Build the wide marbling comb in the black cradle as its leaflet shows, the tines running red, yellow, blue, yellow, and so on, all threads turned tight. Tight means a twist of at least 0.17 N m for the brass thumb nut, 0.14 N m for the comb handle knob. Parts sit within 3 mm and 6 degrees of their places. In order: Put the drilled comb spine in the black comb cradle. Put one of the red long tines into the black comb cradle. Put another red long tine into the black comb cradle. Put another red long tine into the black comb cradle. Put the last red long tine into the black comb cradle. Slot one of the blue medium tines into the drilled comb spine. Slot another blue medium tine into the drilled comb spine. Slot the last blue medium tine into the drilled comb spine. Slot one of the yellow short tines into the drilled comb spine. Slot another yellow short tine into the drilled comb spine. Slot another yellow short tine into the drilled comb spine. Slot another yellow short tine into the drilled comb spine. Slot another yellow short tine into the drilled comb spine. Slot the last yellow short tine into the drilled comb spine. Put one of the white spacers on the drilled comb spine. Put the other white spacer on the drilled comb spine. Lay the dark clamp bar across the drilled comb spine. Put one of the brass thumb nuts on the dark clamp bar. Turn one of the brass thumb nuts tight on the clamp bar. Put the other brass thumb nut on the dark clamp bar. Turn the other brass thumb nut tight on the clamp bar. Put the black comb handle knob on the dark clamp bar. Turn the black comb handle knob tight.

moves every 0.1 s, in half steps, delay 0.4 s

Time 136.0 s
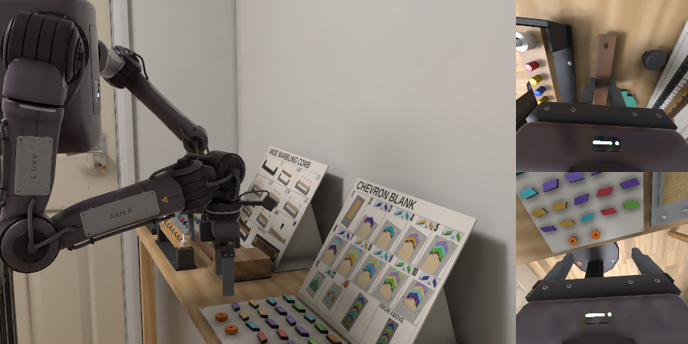C510 R486600545500600500517500401110e409565501 L458617708500600500594500533025e407497689

L425454472
L433478474
L451500479
L474510488
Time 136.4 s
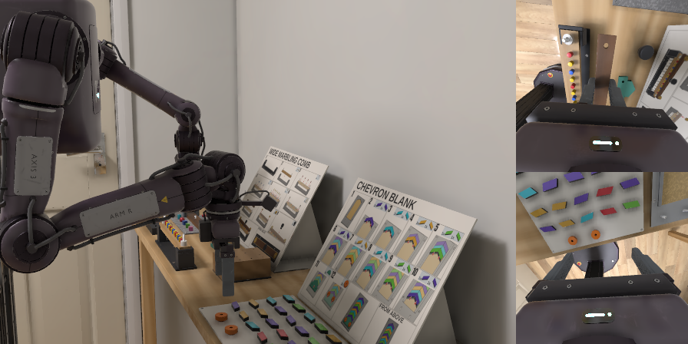C510 R485600545500600500517500401110e409565501 L449602705500600500594500533025e388492688

L493512496
L498510499
hold
L497498497
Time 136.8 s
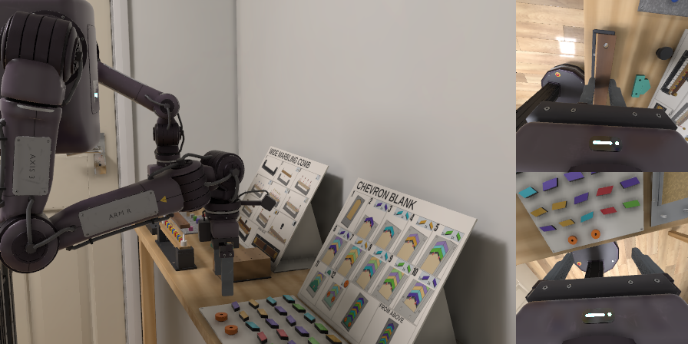C510 R485599545500600500517500401110e409565502 L438601701500600500594500533025e377491686

hold
hold
hold
L500506498
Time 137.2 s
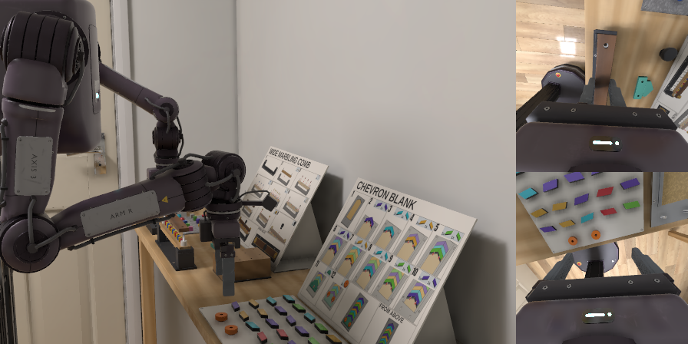C510 R486600545500600500517500401110e409565501 L438602701500600500594500533025e378491686

L499514496
L499518496
L498520499
L498522499
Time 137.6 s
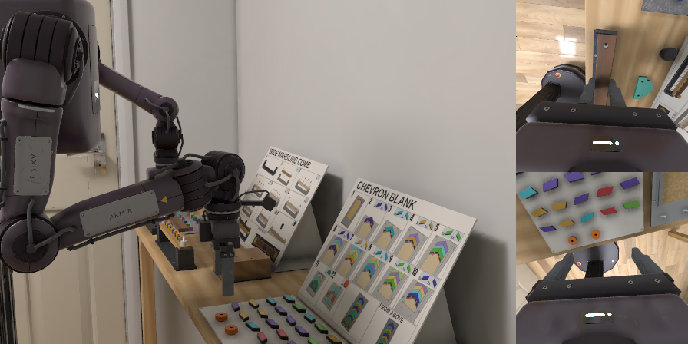C510 R486600545500600500517500401110e409565502 L438604701500600500595500533025e378491686

L498528499
L498528499
hold
hold
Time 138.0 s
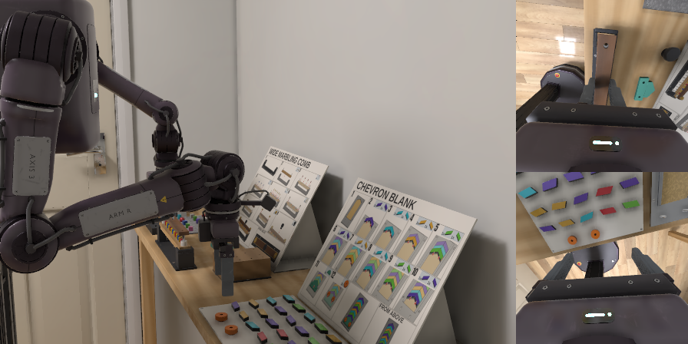C510 R485599545500600500517500401110e409564502 L438605701501600500595499533026e380491687

hold
L498502499
L498490499
L498486499500498500500
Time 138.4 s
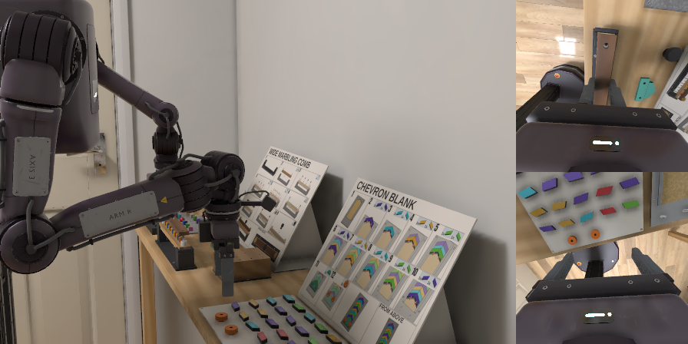C510 R485600545500600500517500401110e409565502 L438606701500600500595500533025e381492687

L495488495
L494498493
L497510497
L498518499
L500518500
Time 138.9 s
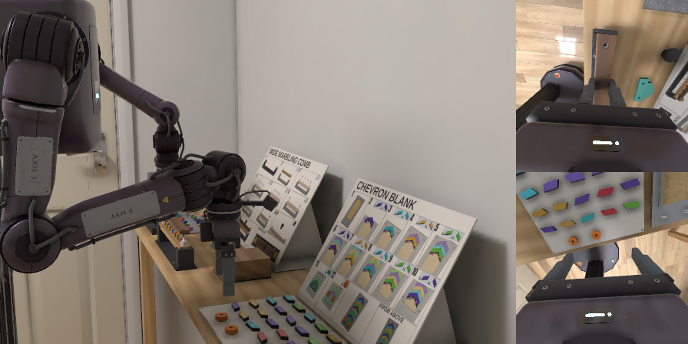C510 R486599545500600500517500401110e409565502 L438605701500600500594500533025e379491686

L500518498
hold
hold
L498502499
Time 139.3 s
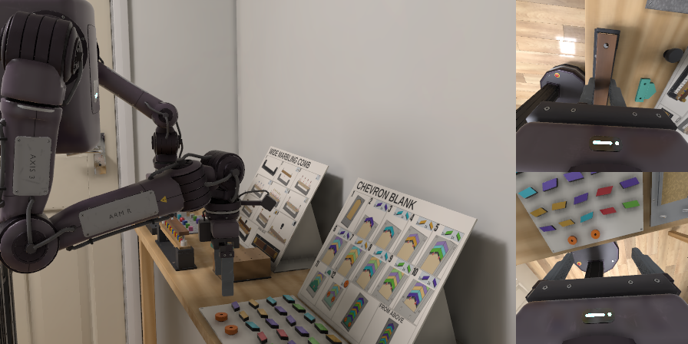C510 R485599545500600500517500401110e409564502 L437606701500600500594500533025e380491687

L498488499
L502486500
L503488497500502498500
L501500496
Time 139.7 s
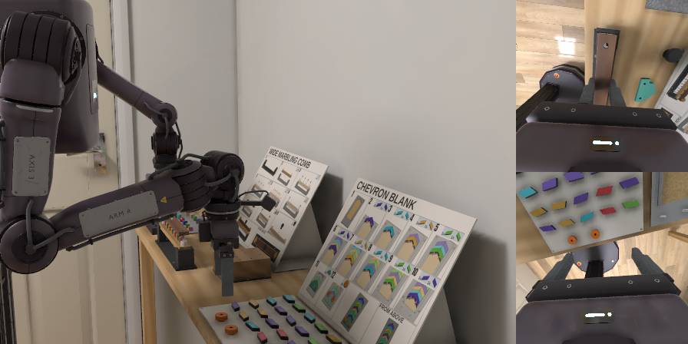C510 R485600545500600500517500401110e409565502 L437606701500600500594500533025e380491687

L500510498500502500500
L500516500
L500518500
L498512499
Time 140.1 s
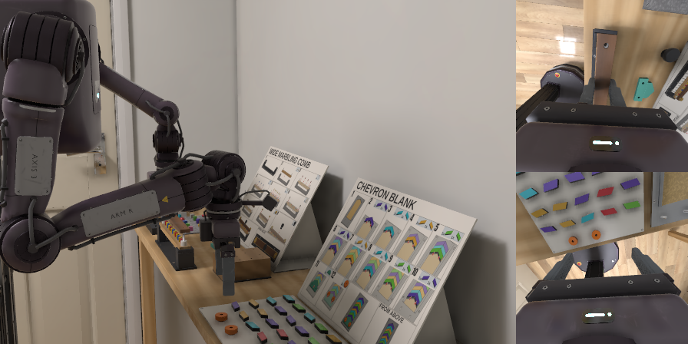C510 R485599545500600500517500401110e409565502 L438605701501600500595500533025e379491686

hold
hold
hold
hold
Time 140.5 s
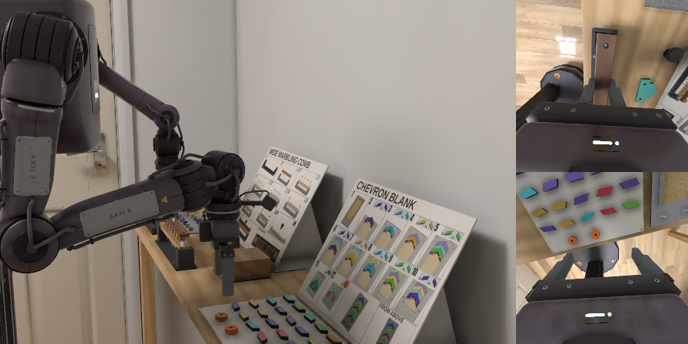C510 R486600545500600500517500401110e409565502 L438608701500600500595500532025e382492687

L500500498
L500504498500500500514
hold
hold
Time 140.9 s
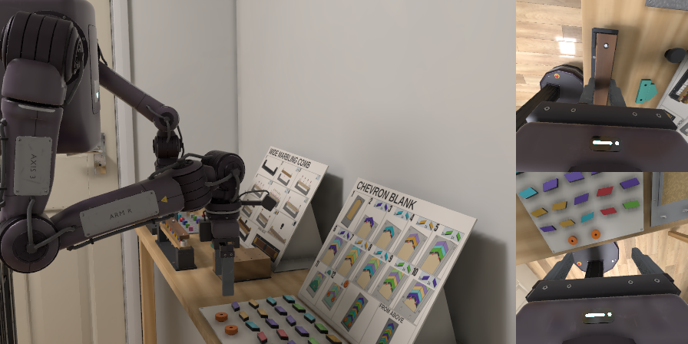C510 R485599545500600500517500401110e409565501 L438608701500600500595500532025e382492687

hold
hold
hold
hold
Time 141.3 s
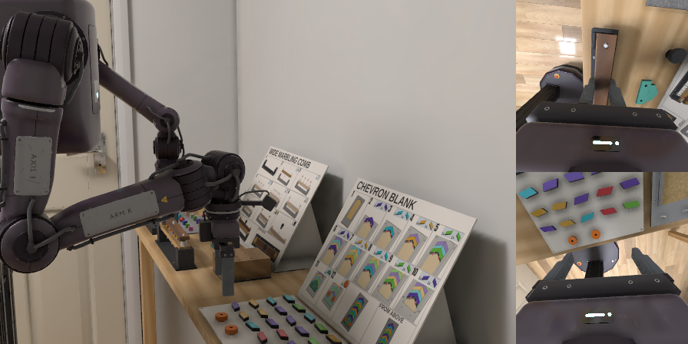C510 R486600545500600500517500401110e409565502 L438609701500600500595500532025e383492687

hold
L497482497
L501466496
L519458485500496500500
L538460472500492500500
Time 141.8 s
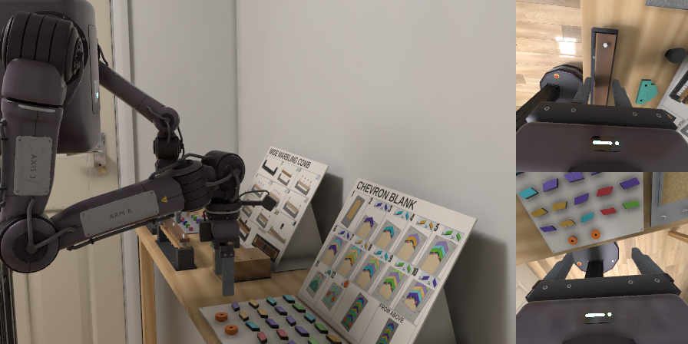C510 R486599545500600500517500401110e409565502 L438609701500600500595500532039e383492687

L562482459500490500500
L580508451500488500500
L586518447500486500500
L585518445500484500500
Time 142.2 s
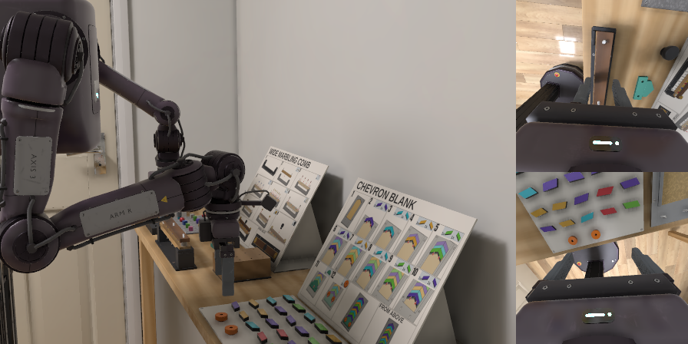C510 R485599545500600500517500401110e409565501 L441602699500600500594500534039e381491687

L583518446500484500500e599508502
L581518446502486500500
L582516448502486500500
L574520450500486500500
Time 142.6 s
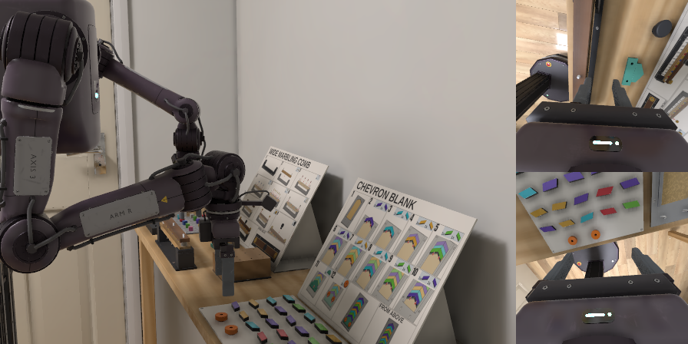C510 R486600545500600500517500401110e409565502 L459604688500600499590500543039e399494689

L555530463500490498500
L529538478
L510532491
L501520498
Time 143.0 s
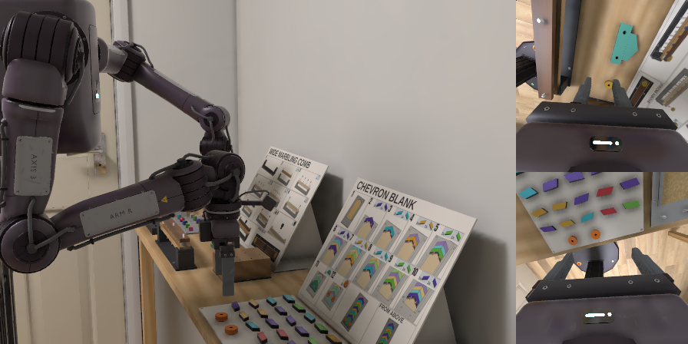C510 R486599545500600500517500401110e409565501 L477608677500600500584500554039e420496686

L498508499
L498502499
hold
hold
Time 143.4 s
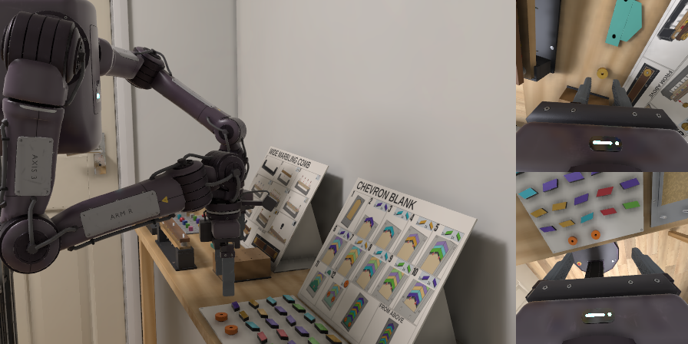C510 R486599545500600500517500401110e409565501 L484616673500600500583500556039e426500684

hold
L498510500
L498522500
L498534500
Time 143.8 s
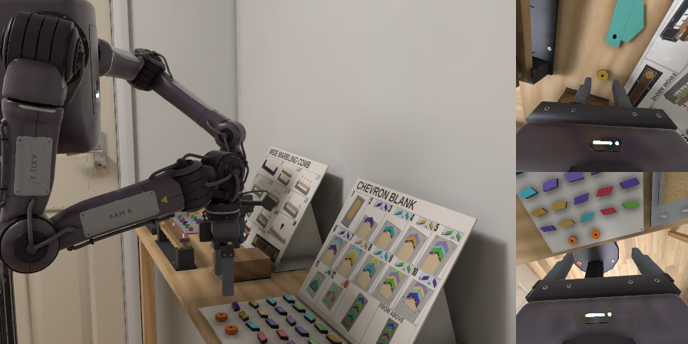C510 R486600545500600500517500401110e409565501 L484617673500600500583500556039e426500684

L500538500
L496530499
L497516497
L498506499
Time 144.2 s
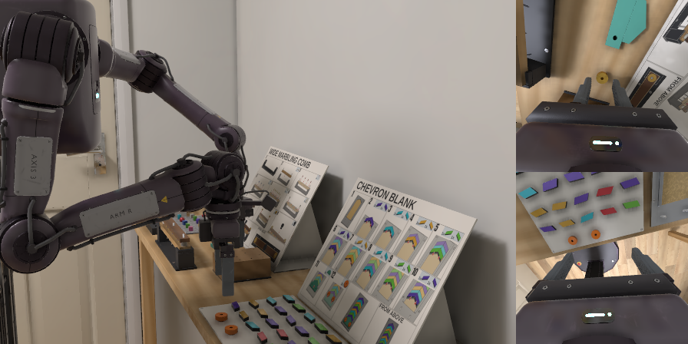C510 R485600545500600500517500401110e409565501 L484623673500600500583500556039e428503683

hold
L500498498
L500498498500500500461
hold
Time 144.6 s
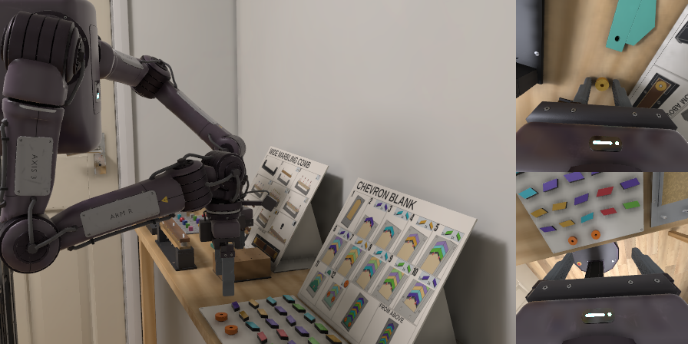C510 R486599545500600500517500401110e409565501 L484627673500600500583500556039e430505681

hold
hold
hold
hold
hold
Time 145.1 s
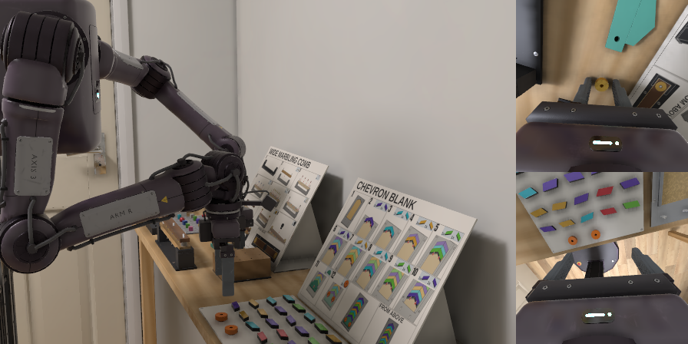C510 R486600545500600500517500401110e409565501 L484627674500600500583500556037e430505681

hold
L498480499
L498462499
L494440500e485468512
L487428505500494500500
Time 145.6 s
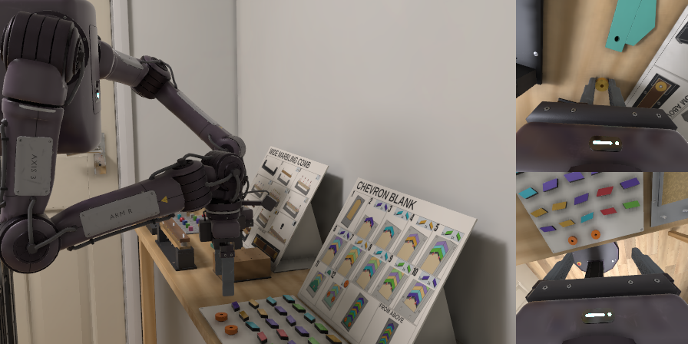C510 R486600545500600500517500401110e409565501 L484627674500600500583500556024e430505681

L472438520500466502500
L455458534500432502500
L438466549500410500500
L426466558500398500500
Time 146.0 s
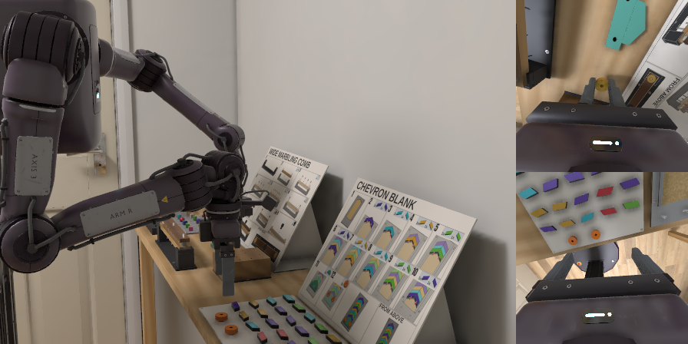C510 R486599545500600500517500401110e409564501 L482615674501600500582499558024e424499685

L420464560498392500500
L420462560498392500500
L423462561500392500500
L423464561500392500500
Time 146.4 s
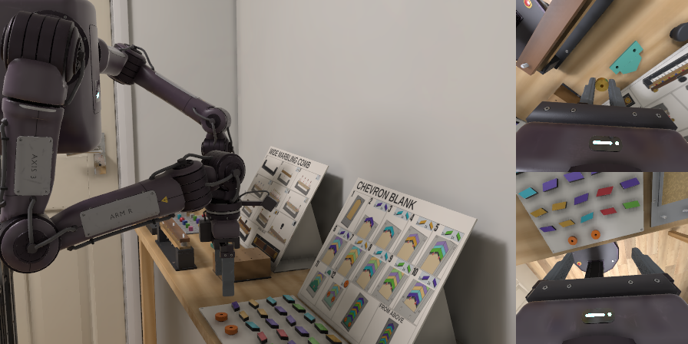C510 R485600545500600500517500401110e409564501 L468606687500600500520500598024e408496689

L421464561500390502500
Re504502501 L423464561500392502500e437494487
L429468555500402500500e445500485
L440474546500416500500e457500486
